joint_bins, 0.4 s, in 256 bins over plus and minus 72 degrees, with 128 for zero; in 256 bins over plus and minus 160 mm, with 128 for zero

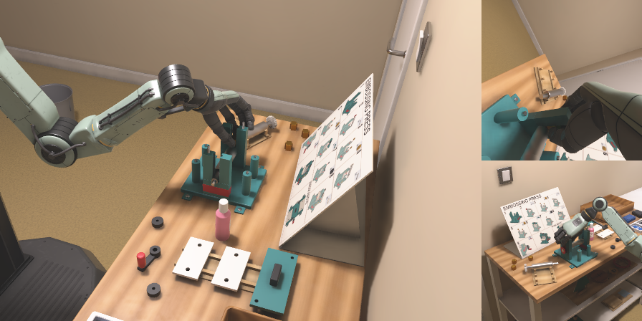R joints -14 25 104 33 -90 -76, 658 254 110, 51 7 -86, -3 100 6, 24, tips 29 39 148, 27 76 150, 6 88 150, -16 89 145. Torso joints 564. Camera 938 -666 774, -22 76 -61, 95 31 5

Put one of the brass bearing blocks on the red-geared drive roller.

128 128 128 128 128 128 80 131 112 130 128 139 129 128 128 128 128 128 128 128
